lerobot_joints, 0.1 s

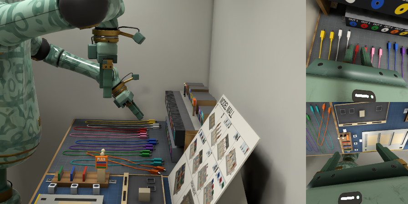R joints 114 49 -98 133 -108 104 -131, 324 -177 299, 0 0 -100, 0 -100 0, 110. L joints 26 66 -43 93 67 -39 23, 517 422 64, 63 -13 -76, -22 -98 -1, 22. Torso joints 415. Base. Camera 222 -1349 539, 19 96 -23, 98 -18 3
{"right_j1.pos": 114.2, "right_j2.pos": 49.0, "right_j3.pos": -98.2, "right_j4.pos": 132.8, "right_j5.pos": -108.1, "right_j6.pos": 104.5, "right_j7.pos": -130.6, "right_grip.pos": 100, "left_j1.pos": 26.0, "left_j2.pos": 65.7, "left_j3.pos": -43.1, "left_j4.pos": 92.9, "left_j5.pos": 66.6, "left_j6.pos": -39.4, "left_j7.pos": 22.8, "left_grip.pos": 20, "t1.pos": 414.6, "forward.pos": 0.0, "left.pos": 0.0, "turn_left.pos": 0.0}

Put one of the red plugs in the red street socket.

{"right_j1.pos": 114.2, "right_j2.pos": 49.0, "right_j3.pos": -98.3, "right_j4.pos": 132.7, "right_j5.pos": -108.1, "right_j6.pos": 104.5, "right_j7.pos": -130.6, "right_grip.pos": 100, "left_j1.pos": 26.6, "left_j2.pos": 63.5, "left_j3.pos": -44.3, "left_j4.pos": 89.4, "left_j5.pos": 68.2, "left_j6.pos": -37.4, "left_j7.pos": 17.5, "left_grip.pos": 20, "t1.pos": 414.6, "forward.pos": -0.1, "left.pos": -0.1, "turn_left.pos": 0.0}
